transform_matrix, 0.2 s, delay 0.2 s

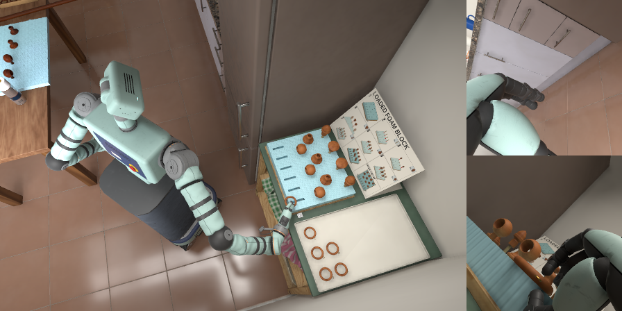R 210 -641 882, 80 6 -60, 60 4 80, 11, tips 14 23 91, 15 56 92, 5 37 62. L 82 383 693, 17 29 -94, -98 8 -16, 81, tips 13 10 103, 18 -89 104, 3 -90 105. Base. Camera -207 -668 2216, 33 26 -91, 57 -82 -3
right matrix: -0.070 0.599 0.798 0.210 0.998 0.042 0.056 -0.641 0.000 0.800 -0.600 0.882; gripper: 0.011; thumb: 0.014 0.023 0.091; index: 0.015 0.056 0.092; middle: 0.005 0.037 0.062
left matrix: -0.025 -0.985 0.173 0.082 -0.955 0.075 0.288 0.383 -0.297 -0.158 -0.942 0.693; gripper: 0.081; thumb: 0.013 0.010 0.103; index: 0.018 -0.089 0.104; middle: 0.003 -0.090 0.105
base: 0.000 0.000 0.000

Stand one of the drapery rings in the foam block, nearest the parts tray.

right gripper: 0.002; thumb: 0.014 0.028 0.091; index: 0.016 0.046 0.092
left matrix: -0.025 -0.985 0.173 0.082 -0.955 0.075 0.287 0.383 -0.296 -0.158 -0.942 0.693
